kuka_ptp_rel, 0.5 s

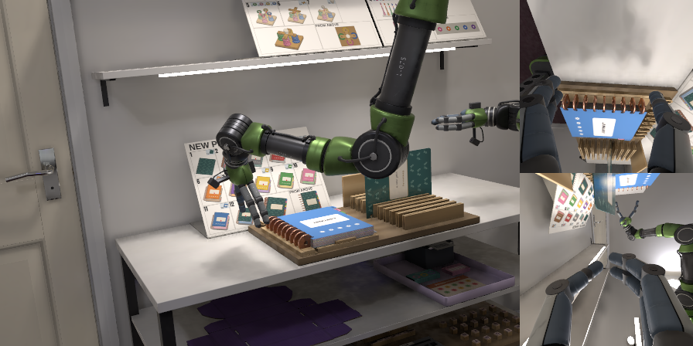R joints 30 -7 102 -91 66 1, 494 -186 1052, 24 97 -2, -97 23 -6, 8, tips 0 -13 145, 12 12 147, -12 12 146. L joints 38 9 94 34 -79 142, 496 441 896, -2 -20 -98, 100 -8 0, 126, tips 0 73 146, 12 -71 147, -12 -71 146. Torso joints 697. Base. Camera -792 1000 1295, 89 -41 -21, -43 -90 -8

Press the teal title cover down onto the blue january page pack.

R: PTP_REL {A1 -0.99, A2 10.63, A3 -21.57, A4 -5.30, A5 9.05, A6 -12.63}
R: GRIP(7.9)
L: PTP_REL {A1 0.08, A2 -0.07, A3 0.11, A4 0.06, A5 -0.05, A6 -0.05}
